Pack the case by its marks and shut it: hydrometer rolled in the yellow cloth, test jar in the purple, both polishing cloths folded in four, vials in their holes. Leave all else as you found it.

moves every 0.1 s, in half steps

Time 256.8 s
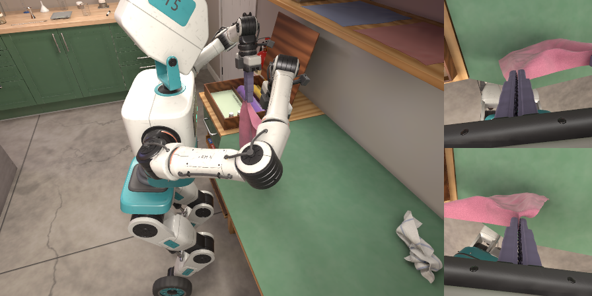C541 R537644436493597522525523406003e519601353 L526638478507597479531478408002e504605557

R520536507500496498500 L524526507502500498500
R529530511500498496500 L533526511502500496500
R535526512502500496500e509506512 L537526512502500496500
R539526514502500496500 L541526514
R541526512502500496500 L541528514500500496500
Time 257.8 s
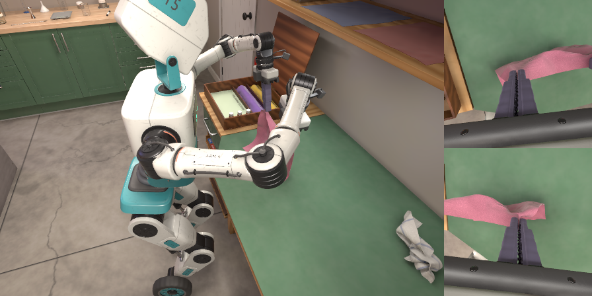C541 R557659442498597524528523407003e525609360 L546653485513597481530478407002e505614560

R539526514 L539528514502500496500
R539526512502500496500 L539528514502500494500
R539526512502500494500 L539528514502500494500
R539526512502500494500 L539528512502500496500
R539526512502500494500 L539528512502500496500e500510502
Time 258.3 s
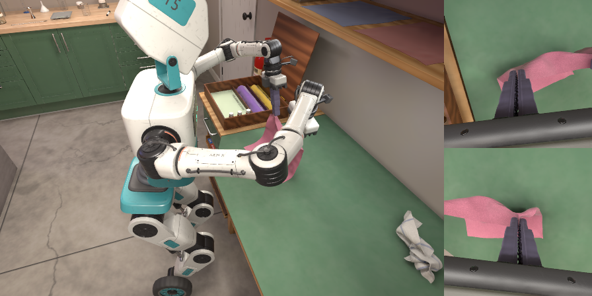C541 R568666446503597525528523407003e527613365 L557661489516597482529478407002e505619560

R539526512 L539530512502500494500e500510502
R541526512502500494500 L539528514e502512500
R539526512 L539528514502500496500e502512500
R539528512502500496500 L539530512502500494500e502510498
R537524512502500494500e505510520 L537528512
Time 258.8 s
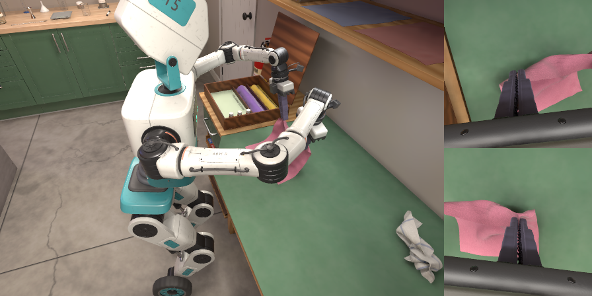C541 R578674449506596526529523407003e529617371 L568670492521596484528478406003e506621559

R522514507 L520516507
L506504502500500498500
L500500500
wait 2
R500500500
hold
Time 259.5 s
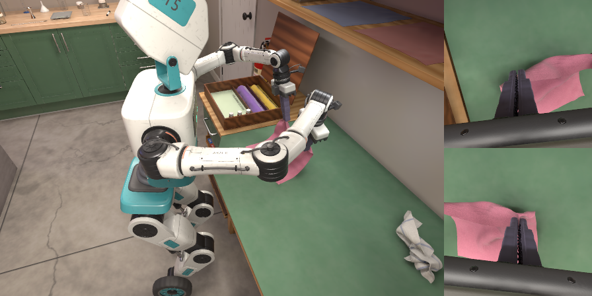C541 R580675450507596527530523407003e530617373 L569671493522596484528478407003e506622559

R492502496498500502500 L488502495500498502500
R478506491496496504500 L467508487500496504500
R467508487496492506500 L453512482498494506500
R465510486496492506500 L449512480498494508500
R465512486496494506500 L451514480498494508500
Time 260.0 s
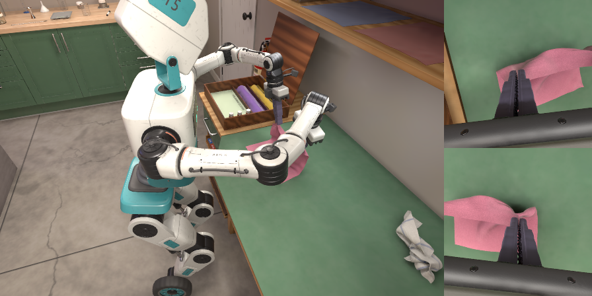C541 R574676448503597524533522408003e529618370 L561673489518597484532479408002e505623560

R465514486494494506500 L451516480498494508500
R465516486494492506500 L453518482498494508500
R465518486496494506500 L455522482498494508500
R467522485496496506500 L457528480498496508500
R469524485496496506500 L457530480498496508500
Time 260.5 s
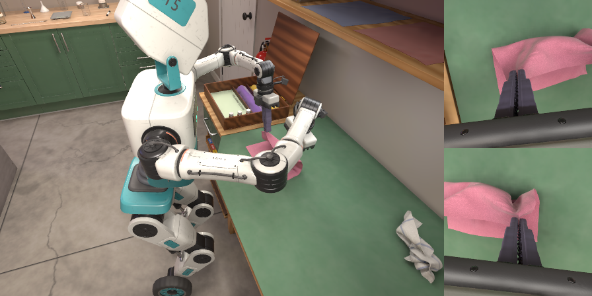C541 R564682443496598520537520409003e528620366 L547679483512598483539480410003e505625561

R469526487496494506500 L459530482498496506500
R469526487496494506500 L461530484498496506500
R473526487496496504500 L467530485500496506500
R477528489 L473532489
R482528493498498500500 L478534491500498502500
